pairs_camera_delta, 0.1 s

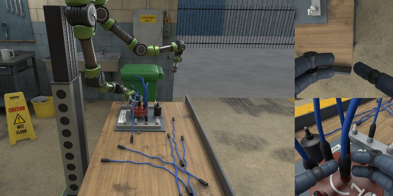R -53 37 1623, 69 59 -41, -64 25 -72, 17, tips 0 -16 129, 12 19 129, -12 17 129. L 225 -220 1896, -21 96 16, 9 -14 99, 26, tips 0 22 129, 12 -21 130, -12 -21 130. Base. Camera 750, 1 -93 -36

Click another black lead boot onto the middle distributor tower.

R: position x=+0 y=-11 z=-3 rotation rx=-0.5 ry=+1.3 rz=-1.9 grip=-1 thumb thumb_x=+0 thumb_y=-1 thumb_z=+0 index index_x=+0 index_y=-2 index_z=+0 middle middle_x=+0 middle_y=+0 middle_z=+0 | L: position x=+0 y=+0 z=+0 thumb thumb_x=+0 thumb_y=+0 thumb_z=-1 index index_x=+0 index_y=+1 index_z=+0 middle middle_x=+0 middle_y=+0 middle_z=+0 | base forward=+0 left=+0 turn_left=+0.0
